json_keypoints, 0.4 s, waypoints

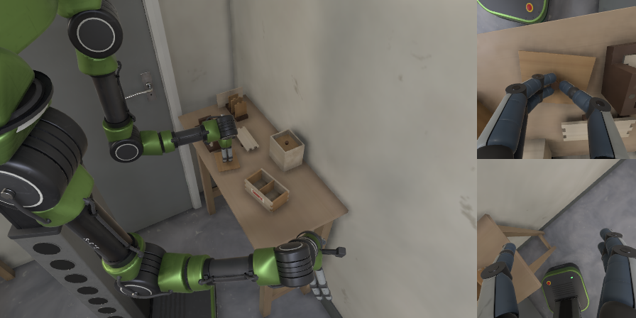R 590 -217 173, 42 0 -91, -23 -97 -11, 126, tips 0 -75 146, 12 74 147, -12 74 147. L 366 367 27, 0 0 -100, -12 99 0, 5, tips 0 13 146, 12 -9 147, -12 -10 147. Base. Camera 360 -572 1005, 4 68 -73, 99 -10 -4
{"right": {"points": [540.0, -216.7, 282.1, 607.2, -146.0, 181.1, 573.6, -287.3, 165.4], "thumb": [0.0, -74.9, 145.6], "index": [11.5, 73.6, 146.7], "middle": [-11.5, 73.6, 146.7]}, "left": {"points": [365.8, 367.6, 147.3, 364.2, 379.9, 27.3, 367.3, 354.8, 27.3], "thumb": [0.0, 12.7, 145.6], "index": [11.5, -8.9, 146.9], "middle": [-11.5, -10.5, 147.2]}, "base": [0.0, 0.0, 0.000]}

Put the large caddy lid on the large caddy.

{"right": {"points": [539.8, -216.4, 282.2, 607.1, -145.8, 181.1, 573.5, -287.1, 165.5]}, "left": {"points": [366.5, 367.9, 156.3, 365.2, 377.4, 36.2, 367.7, 357.5, 36.3], "thumb": [0.0, 6.5, 143.6], "index": [11.5, -6.5, 145.0], "middle": [-11.5, -5.0, 145.1]}, "base": [0.0, -0.1, 0.000]}
